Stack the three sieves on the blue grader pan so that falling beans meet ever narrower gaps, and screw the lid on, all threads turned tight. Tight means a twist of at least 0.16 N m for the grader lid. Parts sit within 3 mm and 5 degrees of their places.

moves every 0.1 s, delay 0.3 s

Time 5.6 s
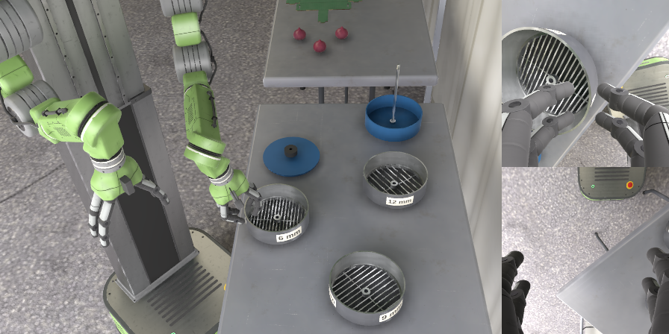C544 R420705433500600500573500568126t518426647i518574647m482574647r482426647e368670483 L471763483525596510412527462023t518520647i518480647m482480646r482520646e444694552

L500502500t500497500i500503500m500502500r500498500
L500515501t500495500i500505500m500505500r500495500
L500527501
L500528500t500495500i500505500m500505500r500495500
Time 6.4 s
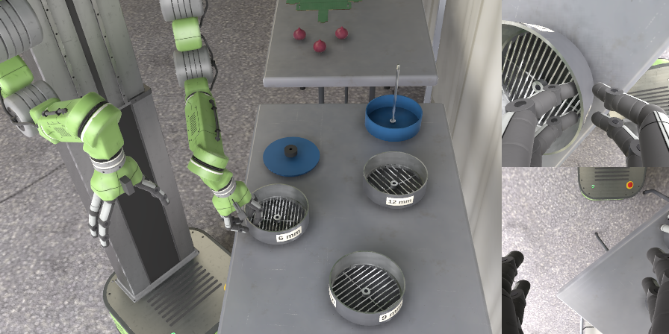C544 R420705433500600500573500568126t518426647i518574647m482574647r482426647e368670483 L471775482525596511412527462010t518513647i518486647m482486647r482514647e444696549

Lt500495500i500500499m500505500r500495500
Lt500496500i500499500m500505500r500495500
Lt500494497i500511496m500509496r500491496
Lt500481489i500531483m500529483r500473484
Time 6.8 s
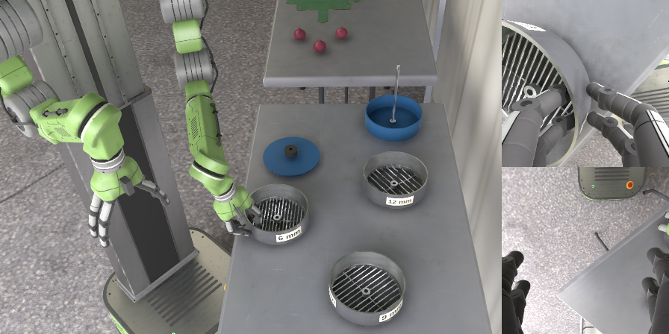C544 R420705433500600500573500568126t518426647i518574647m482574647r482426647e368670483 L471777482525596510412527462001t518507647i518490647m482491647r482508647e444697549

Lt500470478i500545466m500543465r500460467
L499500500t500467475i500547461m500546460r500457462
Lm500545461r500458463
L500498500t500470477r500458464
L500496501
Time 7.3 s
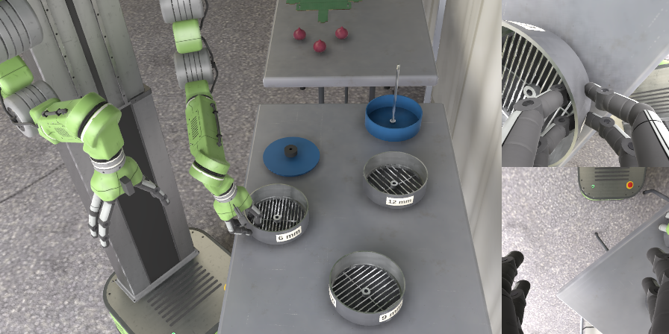C544 R420705433500600500573500568126t518426647i518574647m482574647r482426647e368670483 L471777482525596510412527462000t519504645i518492646m482493646r482505645e444697549

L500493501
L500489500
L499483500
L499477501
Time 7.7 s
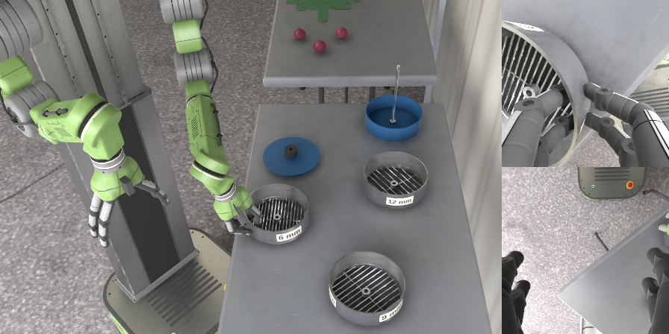C544 R420705433500600500573500568126t518426647i518574647m482574647r482426647e368670483 L471776483525596510411527462000t519504645i518492646m482493646r482505645e444696550

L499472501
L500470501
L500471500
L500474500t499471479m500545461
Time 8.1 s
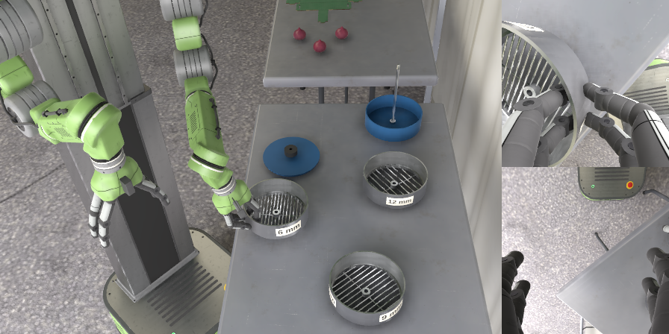C544 R420705433500600500573500568126t518426647i518574647m482574647r482426647e368670483 L471770482524596510411526462000t519504645i518492646m482493646r482505645e444695551

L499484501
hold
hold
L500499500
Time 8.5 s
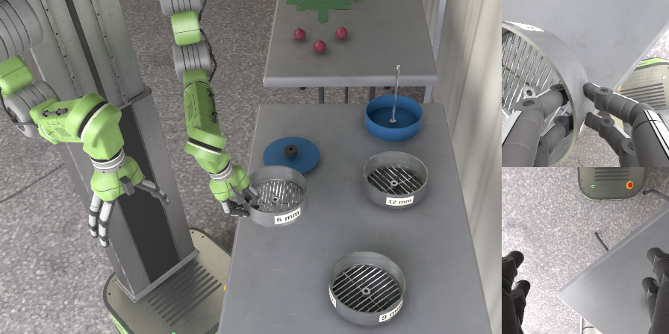C544 R420705433500600500573500568126t518426647i518574647m482574647r482426647e368670483 L471757482525596510411526462000t519504645i518492646m482493646r482505645e444692552

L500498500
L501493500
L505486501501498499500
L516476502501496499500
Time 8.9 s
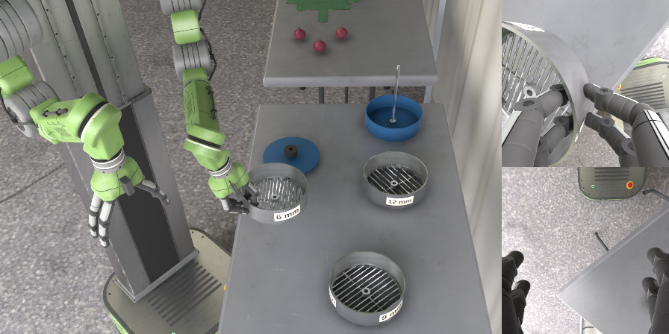C544 R420705433500600500573500568126t518426647i518574647m482574647r482426647e368670483 L471757482524596510411526462000t518504645i518492646m482493646r482505645e444692552

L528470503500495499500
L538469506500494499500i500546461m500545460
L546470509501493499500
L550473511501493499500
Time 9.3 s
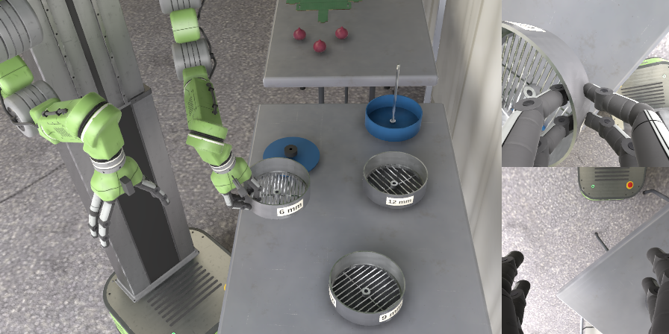C544 R420705433500600500573500568126t518426647i518574647m482574647r482426647e368670483 L476749483524596511413526459000t518504645i518492646m482493646r482505645e443690551

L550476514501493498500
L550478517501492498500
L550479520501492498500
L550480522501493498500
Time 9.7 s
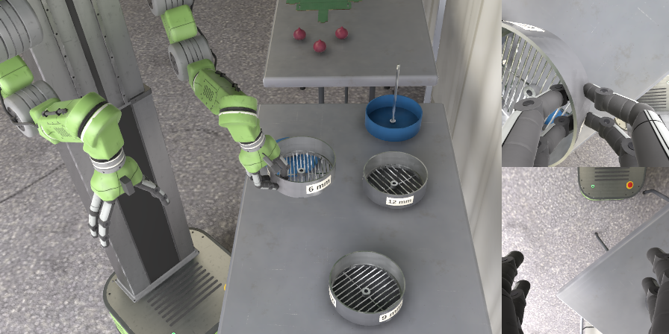C544 R420705433500600500573500568126t518426647i518574647m482574647r482426647e368670483 L496738488522597513417526450000t518504645i518492646m482493646r482505645e445686545

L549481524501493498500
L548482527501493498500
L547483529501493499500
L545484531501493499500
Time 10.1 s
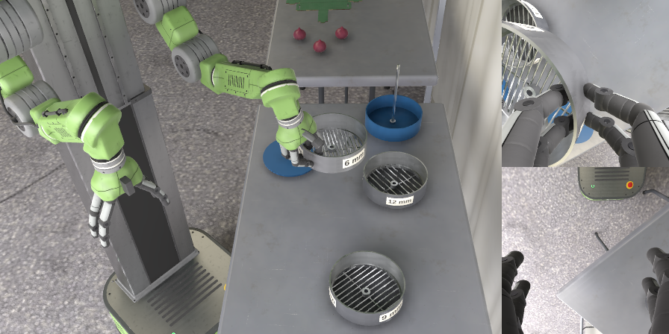C544 R420705433500600500573500568126t518426647i518574647m482574647r482426647e368670483 L517730497521596516424526441000t518504645i518492646m482493646r482505645e451683540

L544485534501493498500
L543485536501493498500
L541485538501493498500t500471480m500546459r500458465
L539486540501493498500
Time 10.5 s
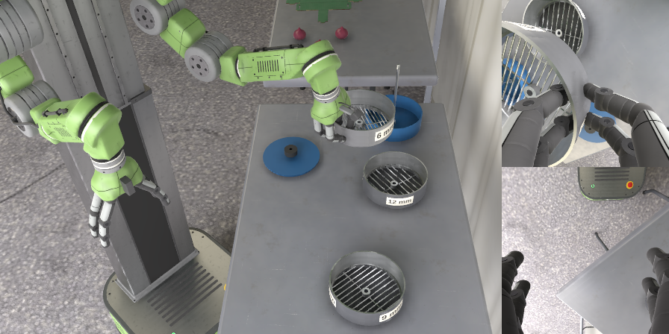C544 R420705433500600500573500568126t518426647i518574647m482574647r482426647e368670483 L537723511519596519430526433000t518504645i518492646m482493646r482505645e461680537

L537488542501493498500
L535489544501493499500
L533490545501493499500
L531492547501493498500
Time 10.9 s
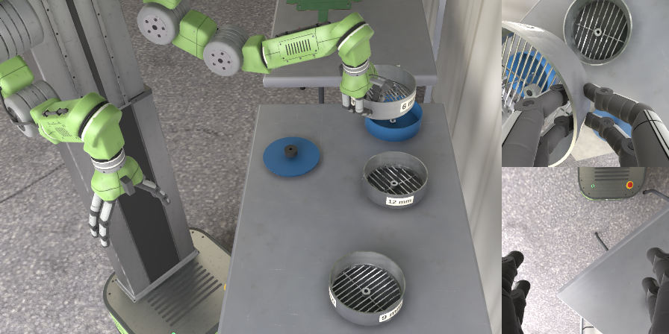C544 R420705433500600500573500568126t518426647i518574647m482574647r482426647e368670483 L554718528517596520438527426000t519504645i518492646m482493646r482505645e473676538

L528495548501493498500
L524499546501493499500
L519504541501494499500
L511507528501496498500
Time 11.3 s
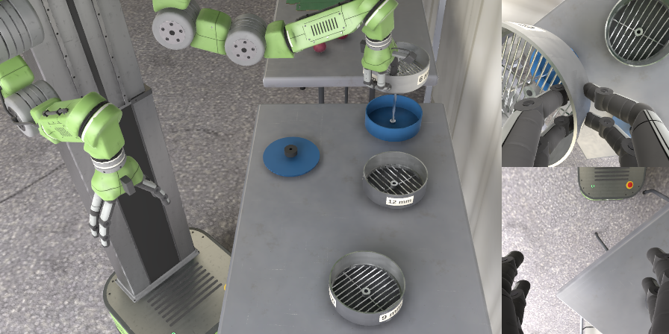C544 R420705433500600500573500568126t518426647i518574647m482574647r482426647e368670483 L568715549515596522446527420000t519504645i518492646m482493646r482505645e485673543

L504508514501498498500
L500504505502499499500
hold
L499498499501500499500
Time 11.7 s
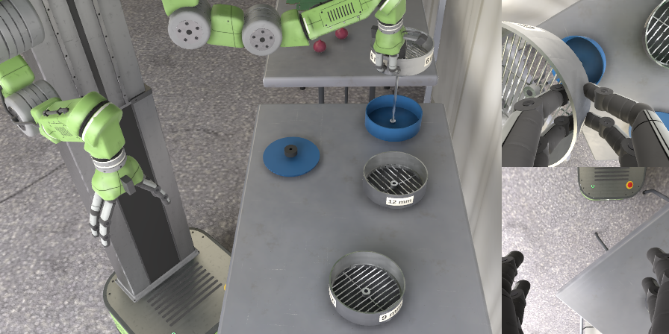C544 R420705433500600500573500568126t518426647i518574647m482574647r482426647e368670483 L574718564513596523452527416000t519504645i518492646m482493646r482505645e490672547

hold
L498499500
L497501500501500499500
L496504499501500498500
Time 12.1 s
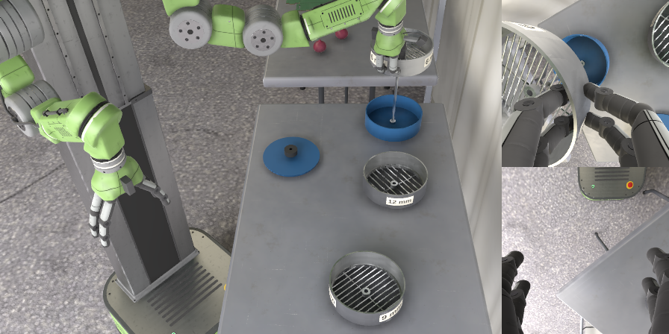C544 R420705433500600500573500568126t518426647i518574647m482574647r482426647e368670483 L574719565513596524453528416000t519504645i518492646m482493646r482505645e490672547

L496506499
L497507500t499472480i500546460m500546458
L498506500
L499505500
